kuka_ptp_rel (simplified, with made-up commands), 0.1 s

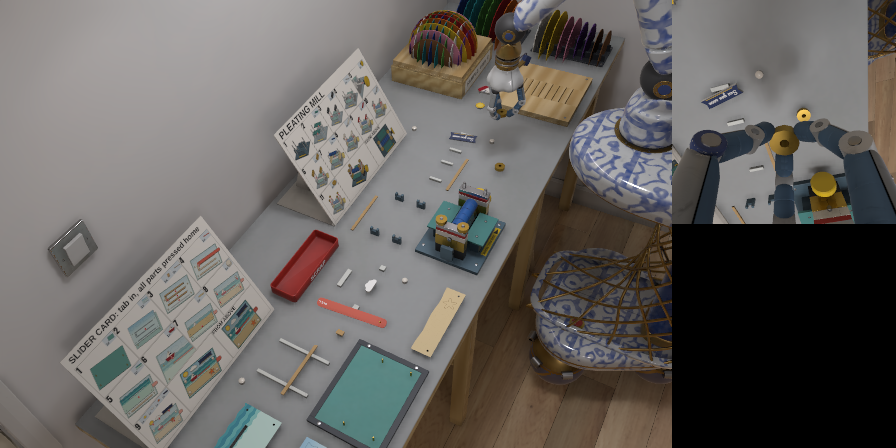R joints -10 17 4 123 -2 41 -121, 418 87 159, -1 0 -100, -73 68 0, 22, tips 0 -18 146, 16 9 146, -17 10 146. Torso joints 580. Base. Camera -49 1470 1290, 42 -54 -73, -84 -53 -9

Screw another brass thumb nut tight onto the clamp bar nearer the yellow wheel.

PTP_REL {A1 -1.57, A2 0.15, A3 2.40, A4 -0.59, A5 -1.03, A6 0.59, A7 -2.73}
GRIP(7.0)
